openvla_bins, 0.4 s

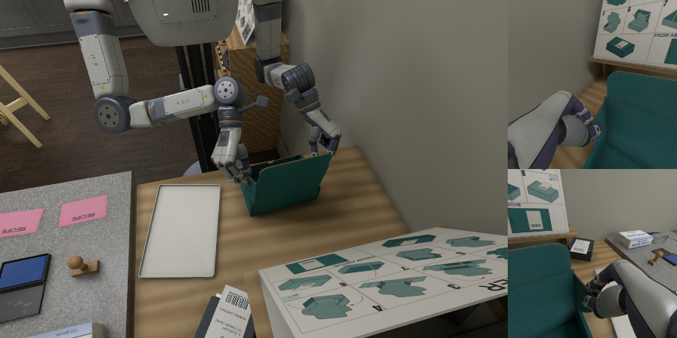R -24 26 703, 38 76 52, -49 64 -59, 0, tips 21 39 124, 26 54 127, 8 48 123, -10 43 56, -22 42 51. L 180 -26 745, -14 90 41, -91 -28 30, 0, tips 20 -43 124, 16 -56 125, 4 -49 124, -10 -43 56, -22 -42 51. Base. Camera 747, 2 -59 -81

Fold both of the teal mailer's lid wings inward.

128 128 128 128 128 128 8 128 101 139 133 149 136 130 138 132 128 127 128 128 128 128 128 128 128 128 128 128 2 132 153 138 125 110 135 129 117 132 128 128 128 128 128 128 128 128 128
